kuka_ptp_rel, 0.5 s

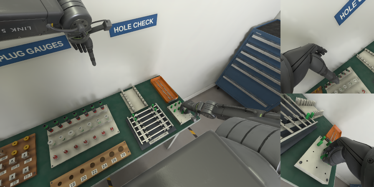R joints -41 66 -2 97 33 -11 33, 336 -466 871, 7 1 -100, 100 2 7, 5, tips 12 30 104, 18 49 106, 3 47 106, -8 34 55, -18 33 50. L joints 120 6 -110 85 -95 69 -99, 562 -65 1278, 0 0 -100, -100 0 0, 81, tips 13 10 103, 18 -89 104, 3 -90 105, -11 -90 102, -24 -88 86. Torso joints 893. Base. Head -29 52. Camera 120 -39 1557, 54 -30 -79, -48 -88 0

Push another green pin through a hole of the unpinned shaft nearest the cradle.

R: PTP_REL {A1 -12.62, A2 2.20, A3 14.70, A4 9.43, A5 0.85, A6 -5.36, A7 2.49}
R: GRIP(0.0)
